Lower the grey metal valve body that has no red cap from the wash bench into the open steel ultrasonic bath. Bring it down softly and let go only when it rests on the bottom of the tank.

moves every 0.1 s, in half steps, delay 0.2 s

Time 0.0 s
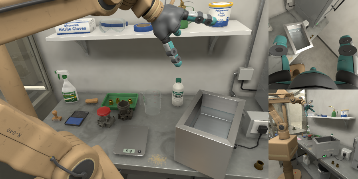C531 R535543386575565514518500402133t500420620i570540620m430540620e426514295

hold
R494504509t500504500i497498500m503498500
R486514522500498502500t500505500i496498500m504498500
R472526540499494504500t500505500i496498500m504498500
R461538556499492506500
R455546569499490508500t500506502i492495503m508495503
R452552574499488508500t500501500i500500499m500500499
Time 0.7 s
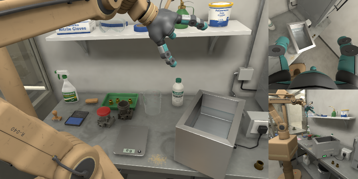C531 R531547392573566515521499402129t500425620i565538620m435538620e428513294

R450554574498486510500t500503501i496498501m504498501
R448554572500484512500t500508501i489494502m511494502
R448556574500482512500t500499500i500500499m500500499
R448558574497482514500t500504501i494497501m506497501
R450558572497482514500t500495498i507504497m493504497
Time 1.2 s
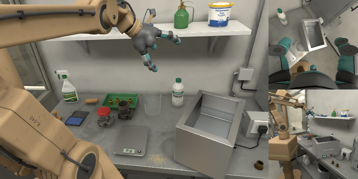C531 R515563414565572523534500406113t500432621i557533622m443533622e441509301

R450558570499482514500i506503498m494503498
R450560570499480514500
R450562570497480516500
R452564571497480516500
R453564569499480516500
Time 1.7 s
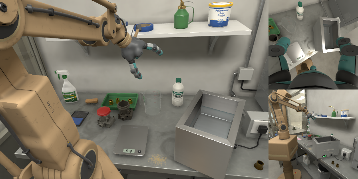C531 R501579433551580531549502413125t500427620i563536620m437536620e448506316

R453564567499478514500
R453566567499478514500
R455568567497480516500
R457570565497480516500
R458570563499480514500
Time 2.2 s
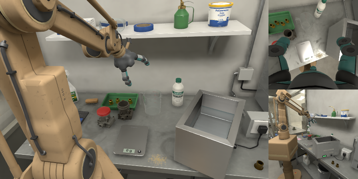C531 R488598451535586537564507424126t500427619i563537620m437536620e452506336

R458572563499482514500
R460574560497482514500
R462578560498484512500
R465580559498484512500
R467582555498484512500
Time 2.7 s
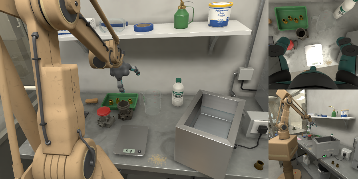C531 R476618467518590539575513435126t500427619i563537620m437537620e455512360

R472584550498486510500
R475588546501488508500
R480586541501492508500
R485584536499494506500
R491570525
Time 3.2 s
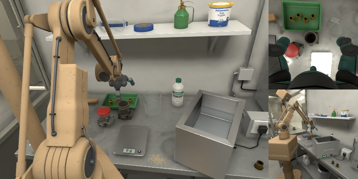C531 R468642481506592540580519444126t500427619i563537620m437537620e456526382

R495552513500498502500
R499530506
hold
hold
hold
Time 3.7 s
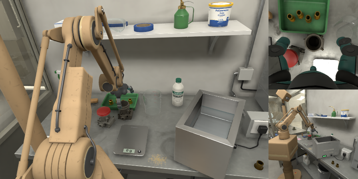C531 R467654485504592539581520445126t500427619i563537620m437537620e457535391

hold
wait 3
R501520504t500502500i498499500m502499500
R502544511t500506500i495497500m505497500
R503564517t500505500m504498500
R503570517t500505500i496498500m504498500
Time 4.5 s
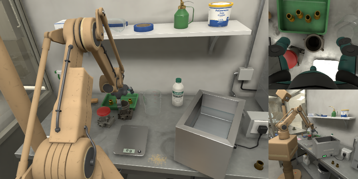C531 R467657486504592539581520445123t500428620i562536620m438536620e457536393

R502560513t500505500i496498500m504498500
R501544508t500505500i496498500m504498500
R499524504i496498501m504498501
R500506500t500510501i487493501m512493501
Rt500501500i499500500m501500500
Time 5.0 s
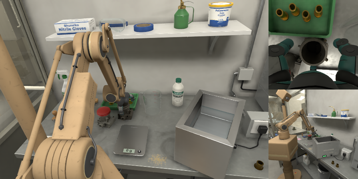C531 R467673489504592539581520445107t500437620i556532620m444532620e458550402

Rt500498500m499501499
R500500500t500500499i501501499m499501499
R500502500t500505499i496498499m504498499
R500506500t500509500i492496500m507496500
Rt500511500i491495500m509495500
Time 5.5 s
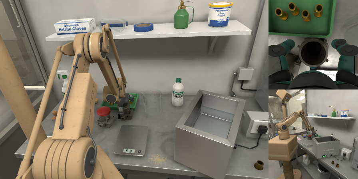C531 R467673489504592539581520445100t500440620i552530620m447530620e458550402

Rt500512500i490494500m510494500
Rt500512500i490494500m510494500
Rt500512500i490494500m510494500
Rt500499500i501500500m510494500
Rt500505498i493496498m506496498
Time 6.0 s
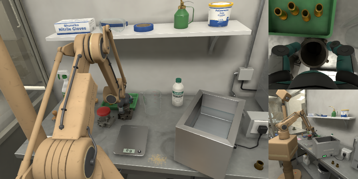C531 R467674489504592539581520445072t500455620i541524620m460523620e458550403

Rt500516494i479488492m518490492
Rt500526489i469482483m528484483
Rt500527488i467481480m530483481
hold
R500494498
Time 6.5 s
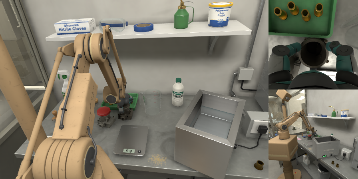C531 R467674489504592539581520445069t500456619i540523619m462522619e458551403

R500484498
R501468496
R504442491
R507418485
R516404479
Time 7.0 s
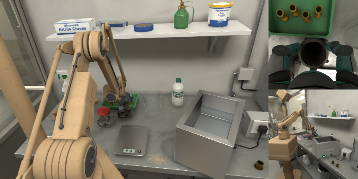C531 R468668489504592539581520445069t500456619i540523619m462522619e458546400

R525400472500502498500
R536402468500506498500
R543406463500510500500
R550414458500512500500
R557420454500514500500
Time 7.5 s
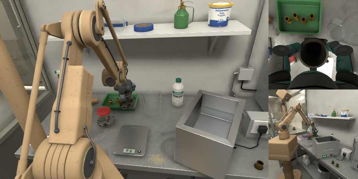C531 R474645483505592539580520443069t500456619i540523619m462522619e459531387

R564426451500516498500
R568432450500516498500
R571440448500516500500i469481481
R573444444500518500500i469481481
R578448443500520498500i469480481
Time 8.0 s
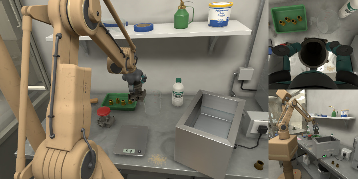C531 R494624469510592537570520431069t500456619i540523619m462522619e463516366

R580454444500520498500i469480481
R582458444500518498500i469480481
R582462442500520498500i469480481
R582466442500520500500i469480481
R584470440500520500500i469480481
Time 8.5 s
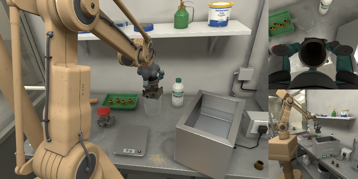C531 R516612455517592535556520420069t500456619i540523619m462522619e465511353

R586474441498520498500i469480481
R586476441498518498500i469480481
R586480441500518498500i469480481
R587484439500518498500i469480481
R587486439498516500500i469480481
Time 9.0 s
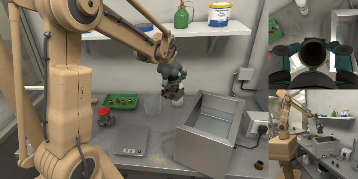C531 R538606441523592532543520412069t500456619i540523619m462522619e467510348

R586490441498516500500i469480481
R588496441500514498500i469480481
R586500441500512498500i469480481
R582506442498512500500i469480481
R575514447498510500500i469480481
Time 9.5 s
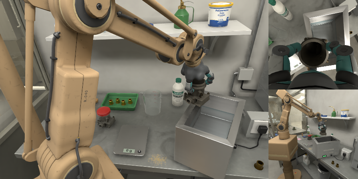C531 R562605425527592529530520407069t500456619i540523619m462522619e474511346

R554520461i469479481
R533522476i469479481
R512512488i470479481
Ri470479481
Ri470479481
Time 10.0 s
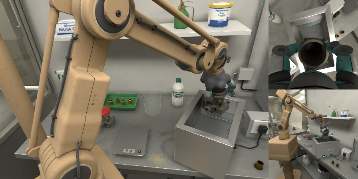C531 R578610415528592526525520405069t500456619i540523619m462522619e483514347

R498496500i470479481
R498500500i470479481
R498516500i470479481
R496536499i470479481
R496554499500500502500i470479481
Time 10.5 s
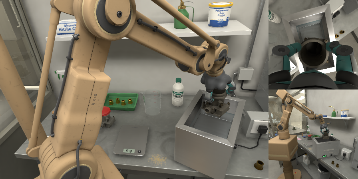C531 R578612415529592526525520405069t500456619i540523619m462522619e484515348

R496564501i470479481
R496568499500500502500i470479481
R496568499i470479481
R498560498500500502500i470479481
R498554498i470479480
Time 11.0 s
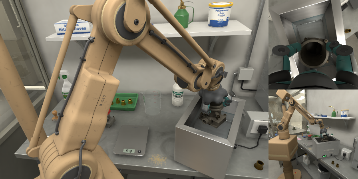C531 R577629416527592526524520405069t500456619i540523619m462522619e491519352

R498548498i470479480
R498544498i470479481
R498544498i470479481m529483482
R498542500i470479481
R498538500i470479481
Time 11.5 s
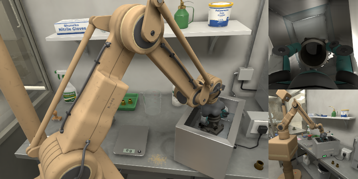C531 R577645415527593526524520405069t500456619i540523619m462522619e500528358

R498532500i470479481
R498526498i470479481
R498522498t500527488i468481481m530482481
R500518498
R500514500
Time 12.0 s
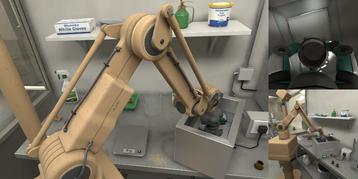C531 R577655415527593526524520405069t500456619i540523619m462522619e505533361

R498510500
R498506500
R498506500
R498506498
R500506498
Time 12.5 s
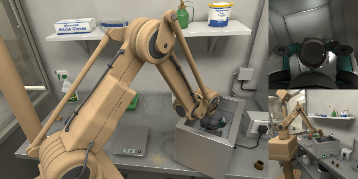C531 R577658415527593526524520405069t500456619i540523619m462522619e506536363

R500506498
hold
R498502500
hold
hold
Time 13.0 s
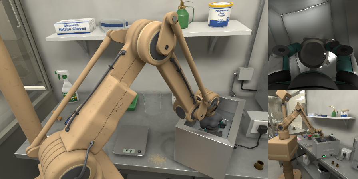C531 R577659415527593526524520405068t500456619i540523619m462522619e507536363

R500504500t500523490i471483484m527484484
Rt500508498i486492496m512493496
Rt500489501i507504501m491505501
Rt500482500i514508500m483510500
Rt500481500i516509500m481511500
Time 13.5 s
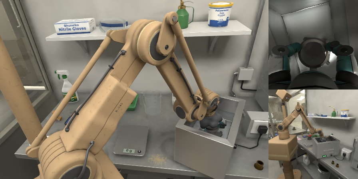C531 R577659415527593526524520405072t500453619i541524619m462522619e507536363

Rt500489499i511507499m487508499
Rt500496500i505503500m495503500
hold
R498492500t500501500
R498478498i499500500
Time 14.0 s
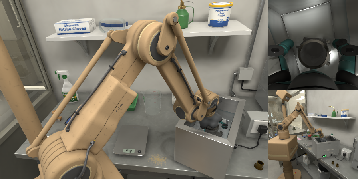C531 R577660415527593526524520405107t500436619i555532620m445532620e507537363

R497458495
R495438495
R493422495
R491412494
R491406492
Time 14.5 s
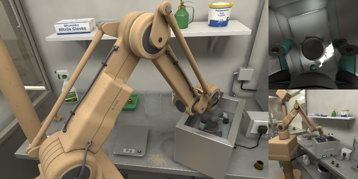C531 R576647414527593526524520405105t500437619i555532620m445532620e500528358

R491404492
R493408493
R493414493
R495428495
R496446497
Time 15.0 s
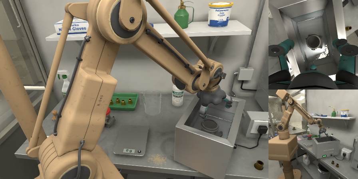C531 R574624413527593526524520405105t500437619i555532620m445532620e489518351

R498466498
hold
R500496500
hold
hold
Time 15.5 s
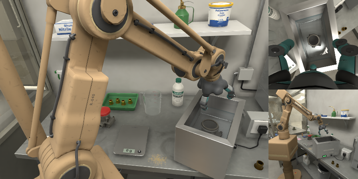C531 R574614412527593526524520405105t500437619i555532620m445532620e482514346

hold
hold
hold
hold
hold
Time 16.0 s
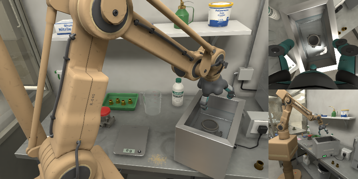C531 R574614412527593526524520405105t500437619i555532620m445532620e482514346

hold
hold
hold
hold
hold
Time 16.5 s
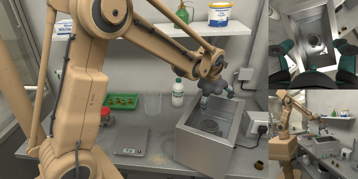C531 R574614412527593526524520405105t500437619i555532620m445532620e482514346

hold
hold
hold
hold
hold
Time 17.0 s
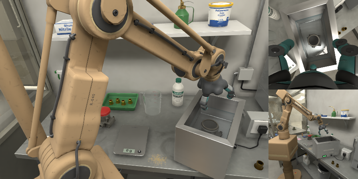C531 R574614412527593526524520405105t500437619i555532620m445532620e482514346

done
